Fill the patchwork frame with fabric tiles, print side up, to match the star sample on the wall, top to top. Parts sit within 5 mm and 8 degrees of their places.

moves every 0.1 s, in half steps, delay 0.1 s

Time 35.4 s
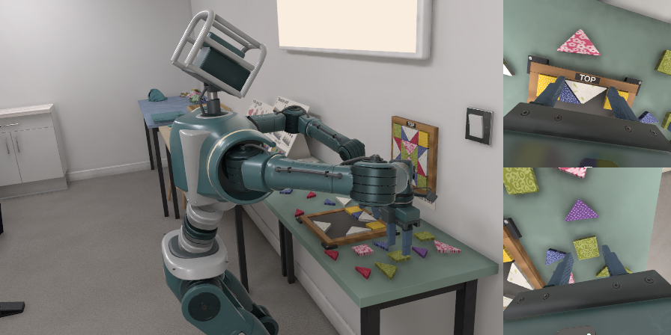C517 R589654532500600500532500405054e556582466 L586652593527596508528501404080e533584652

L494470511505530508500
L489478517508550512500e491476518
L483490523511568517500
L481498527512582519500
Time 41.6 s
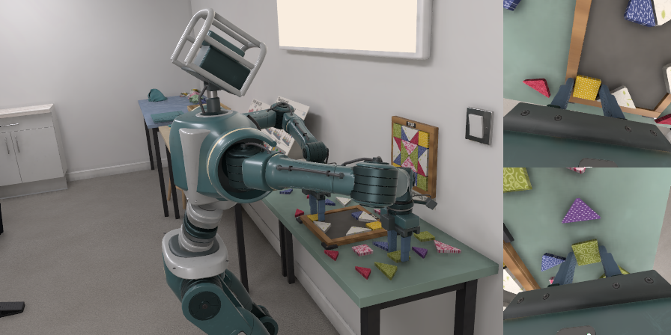C517 R589659533500600500532500405044e557582467 L545656599500600501529500404049e523583669

hold
R500498500 L500498500
R500486500 L500490500
R500472500 L499480502500500500503
R497456503500506500500 L502468505500496500500
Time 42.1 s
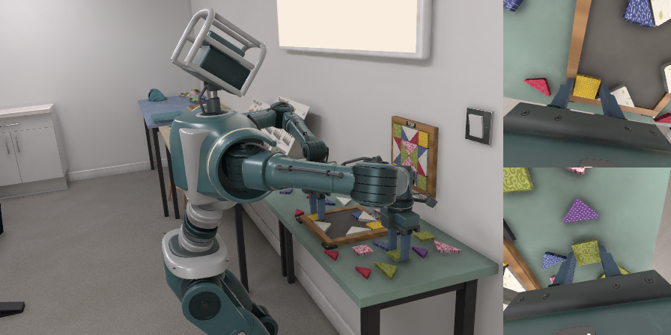C517 R589658532500600500532500405043e556582467 L545655599500600501529500404049e523583669

R489448511500514500500 L508460512500488500500
R473454526500532500500 L522466527500472500500
R459466540500552500500 L534476545500452500500e478482524
R444482554499570502500e516486525 L547486562500434500500e476486525
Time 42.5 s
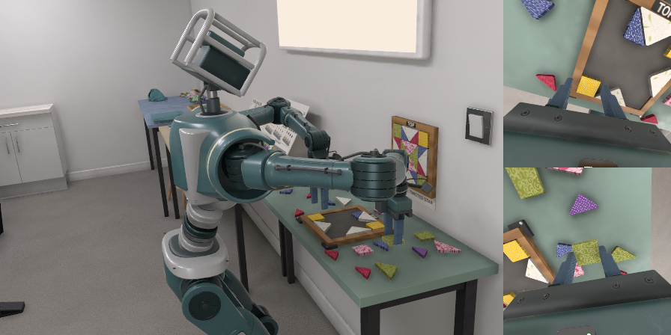C517 R585647536500600500514500401043e556579467 L548647603501600500544500410052e521579671

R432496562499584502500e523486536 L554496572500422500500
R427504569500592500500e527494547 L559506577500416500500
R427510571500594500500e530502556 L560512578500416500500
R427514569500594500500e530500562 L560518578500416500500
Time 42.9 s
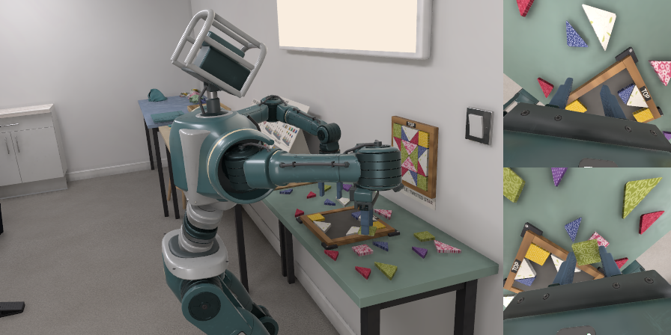C517 R570646550500600500451500413043e561577475 L560646620500600500587500451052e515578677

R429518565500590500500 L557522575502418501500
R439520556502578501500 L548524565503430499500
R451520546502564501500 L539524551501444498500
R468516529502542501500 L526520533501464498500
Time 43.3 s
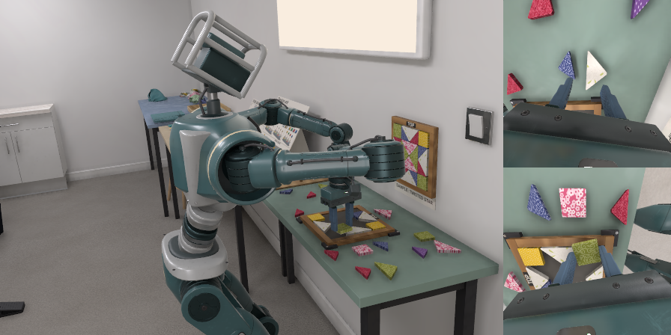C517 R555650564500600500409500458043e567578489 L572651635500600501600500507052e513581679

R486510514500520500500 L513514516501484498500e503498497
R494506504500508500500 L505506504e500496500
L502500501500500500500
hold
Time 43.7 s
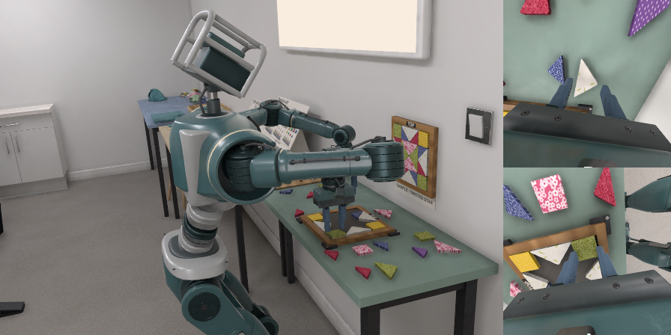C517 R552652567500600500404500472035e569579495 L575653639500600501598500519052e513582679

L500500500500500500500
hold
R500500500500500500518
hold
hold
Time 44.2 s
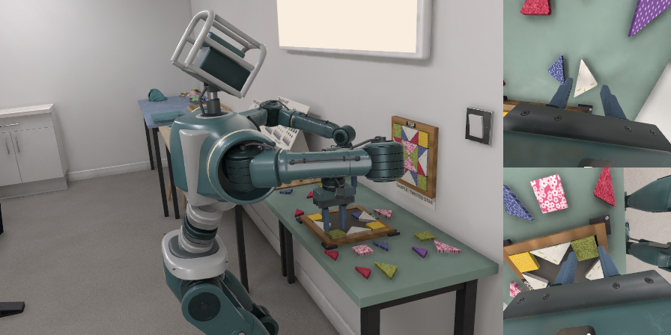C517 R552652567500600500404500472044e569579495 L575654639500600501598500519052e513583679

hold
hold
R499500502494498498500
R500502504486494497500
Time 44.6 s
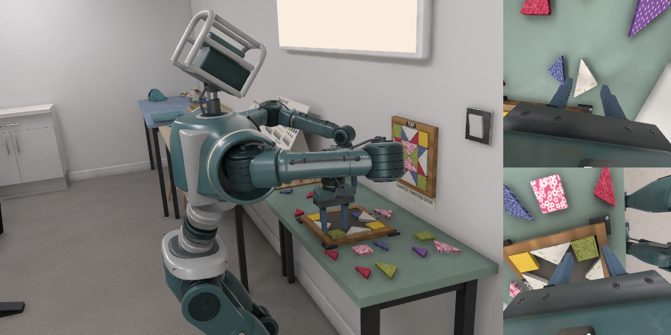C517 R552652567500600500404500472053e569579495 L575654639500600501598500519052e513583679

R500506504484492496500
R500508504488494498500
R499510502494496498500
R500512500
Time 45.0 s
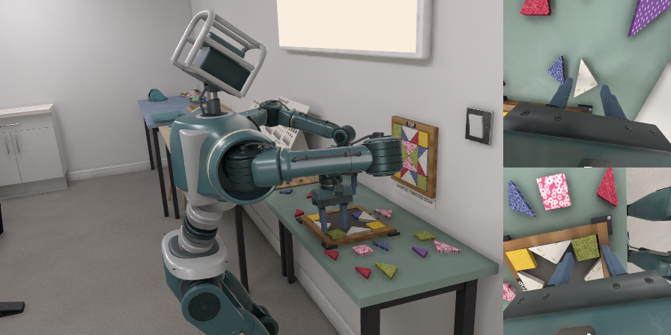C517 R552654568503599490405499467053e570579502 L575654639500600501598500519052e513583679

R500510500
R500506500
hold
hold
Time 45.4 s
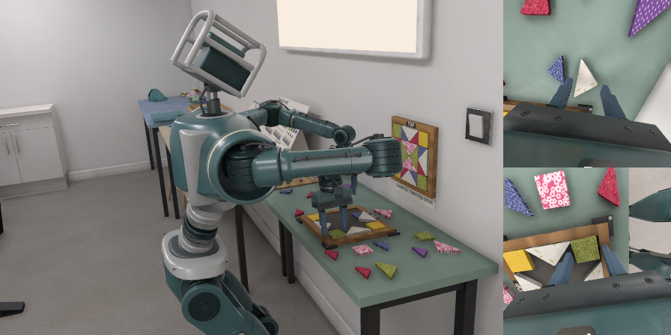C517 R552655568503599490406500467053e570580503 L575654639500600501598500519052e513583679

R500500500498500499482
hold
hold
hold
hold
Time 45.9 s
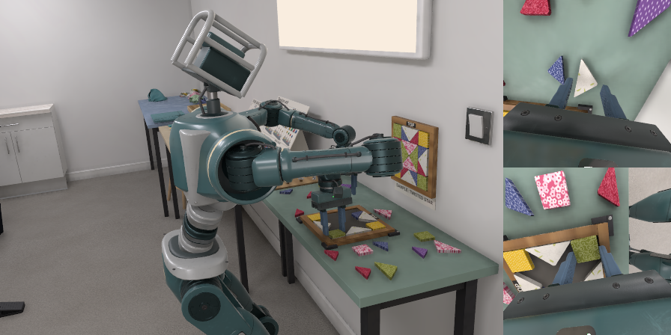C517 R552655568503599489406500467044e570580504 L575654639500600501598500519052e513583679

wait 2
R500496500
R500492500502502501500
R500490500507504503500
R499488502511504504500
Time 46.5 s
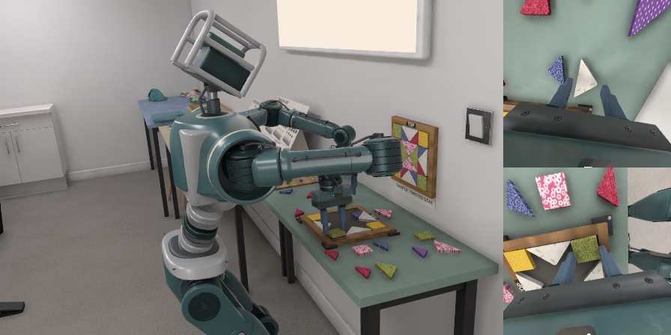C517 R552654568503600491405500468043e570579503 L575654639500600501598500519052e513583679

R497490503512504502500
R497494501512504502500
R499496502507504503500
R499498502504502501500
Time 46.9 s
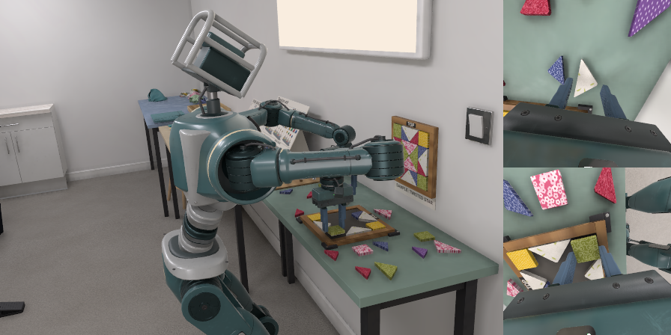C517 R551652568500600499404500471043e569580497 L575654639500600501598500519052e513583679

R500500500502502501500
hold
R500500500
hold
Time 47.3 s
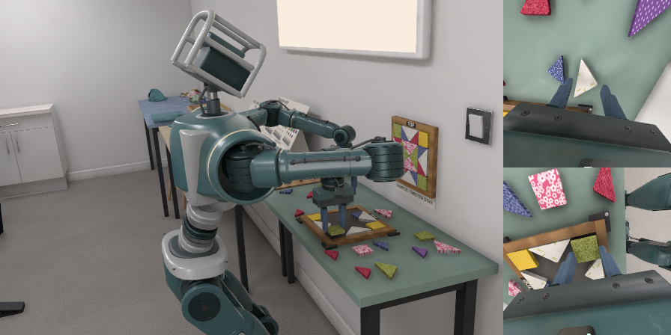C517 R551652568500600501404500472043e569580496 L575654639500600501598500519052e513583679

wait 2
R499502502
R499506502 L500502500
R499514502 L500508500
R500518500 L500516500
R499514497 L500520500498500499500
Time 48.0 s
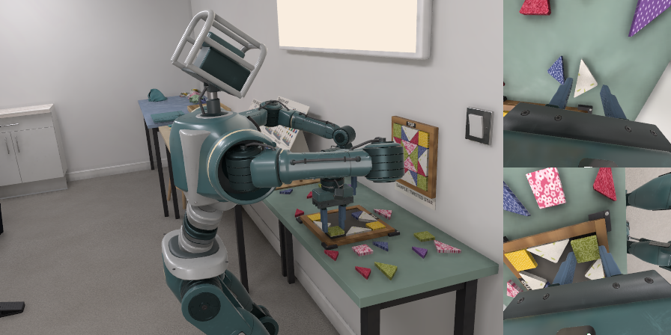C517 R551653568500600500404500472043e569581497 L575654639500600501598500519052e514583679

R497506497 L500518500
R499502497 L500514500
R501502498500498500510 L500508500500500500481
R501502498500498500506
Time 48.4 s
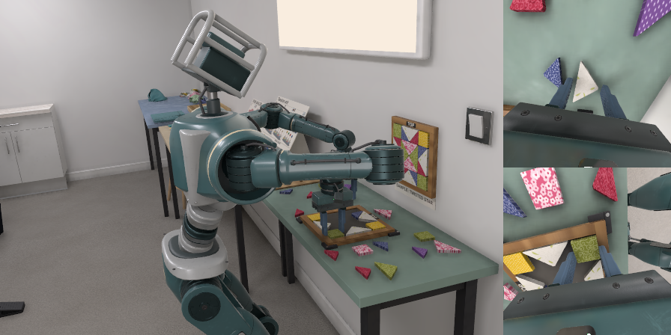C517 R551656568500600501404500472043e569582497 L575658639500600500598500519052e514585679

R500500500500500500500
hold
R500498500 L500498500
R500490500 L500488500
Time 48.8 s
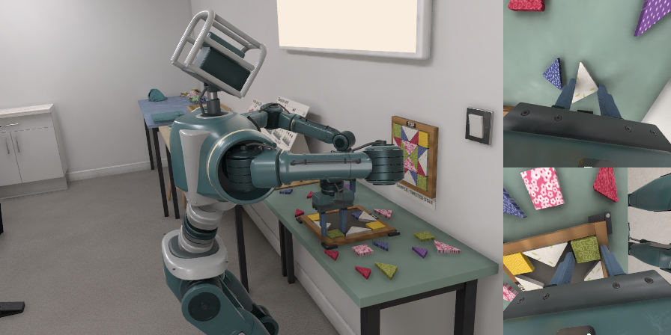C517 R551656568500600501404500471049e569582496 L575658639500600500598500519041e514585679

R498478499500500500489 L501472498500500500490
R500466494 L498458495500504500500
R504460482 L495450492502512501500
R511464453 L489456477502530501500
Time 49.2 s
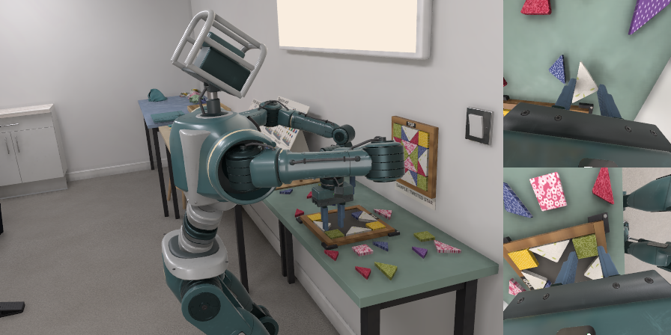C517 R551650567500600501404500471038e569580495 L574651638500600500599500516041e513583680

R519474422500498500500e469480412 L483466460500548500500e507480494
R525488394 L476482444500566500500e511482489
R527502376500498500500 L473496434500578500500
R528514367500496500500 L473504430500584500500
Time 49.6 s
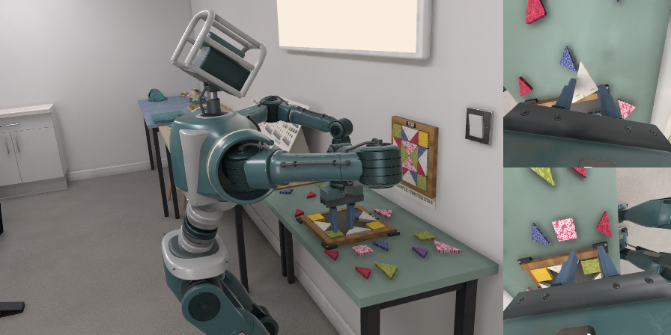C517 R556646548500600501405500470038e562576477 L570645628500600500597500475041e514579678

R527524369497496501500 L471508429500584500500
R525528388 L468514431499584502500
R521530410498498499500 L471518434499582502500e526508471
R514526441 L477520442500570500500e523502472
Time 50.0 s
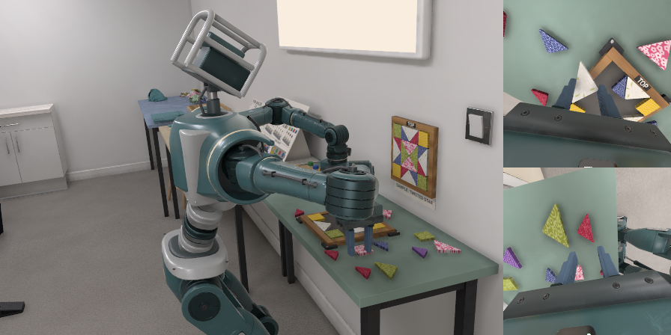C517 R562651521500600501405500468038e542581452 L563648612500600500562500421041e519580673

R507518470 L480520452500556500500
R503508491 L488516470500536500500
L495510485500518500500
R500500500 L498506495
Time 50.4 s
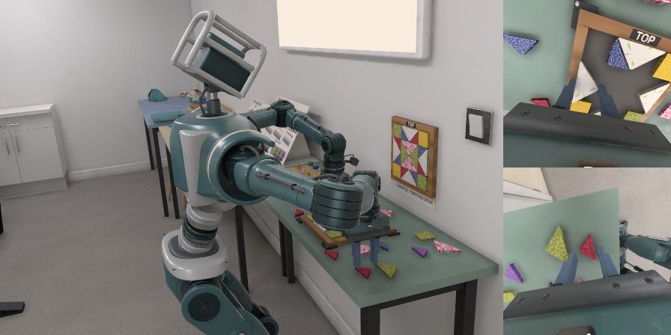C517 R563654515500600500405500468038e535583447 L560652604500600501529501404041e524582668

hold
hold
L499500502500500500500
hold
hold
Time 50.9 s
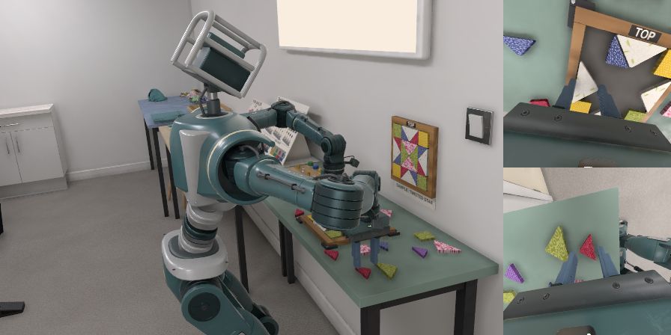C517 R563654515500600500405500468038e535583447 L560652603500600501528501404041e524582667

hold
R500508500 L502510501
R499518502 L502520501
R499520502 L499518502
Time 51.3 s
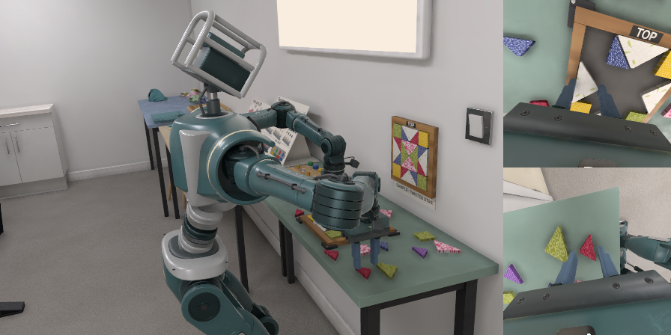C517 R563655515500600500405500468038e535583447 L560654603500600501528501404041e524582667

R500518500 L500508504
R501512498
R500508500500500500481 L500500500500500500510
L500500500500500500506
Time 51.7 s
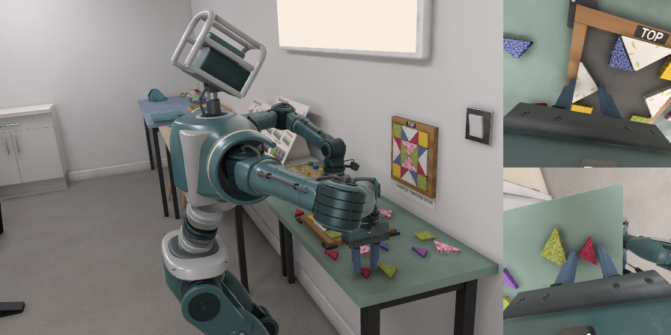C517 R563658515500600500405500468038e536584447 L560655604500600501528501404041e524584667

hold
hold
R500498500
R500486500 L500490500
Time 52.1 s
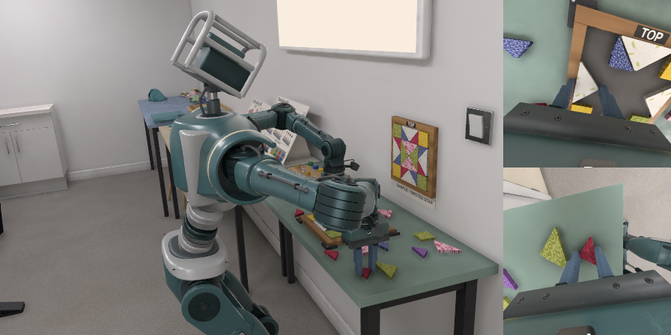C517 R563659516500600500405500468028e536584447 L560655604500600501528501404047e524584667

R500472500 L499480502500500500492
R500458504500496500500e496484499 L496468505
R500448511500488500500 L493462514
R498454527500468500500 L482466538500498500500
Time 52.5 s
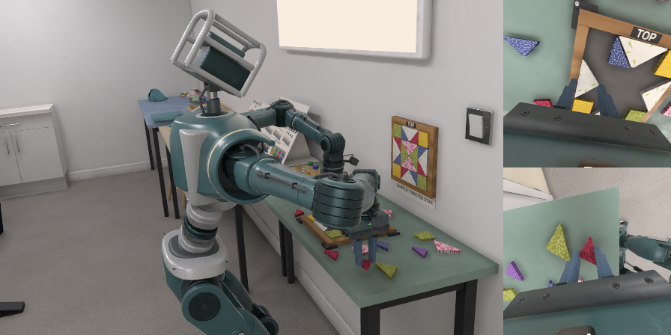C517 R563653516500600500406500467028e535582447 L560651604500600501528501404039e523581668

R496468545499446502500 L467476565500496500500
R496482563499428502500 L456486588500494500500
R496494573500416500500e564482558 L448496604500492500500
R495500577500410500500e564480564 L446500610500492500500e397496575
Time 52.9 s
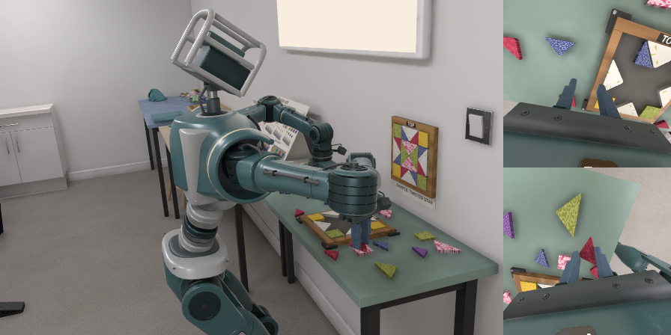C517 R562645527500600500431500428028e543580453 L551645621501600501531500405039e513579680

R497498578502408501500e558486567 L443500611499494502500e391496564
R497500578502408501500e555490570 L444504609501494503500e386502554
R495502577501408498500e549494574 L444512609502492501500e381512545
R497504578501408498500e544496576 L446518610500492500500e381514532
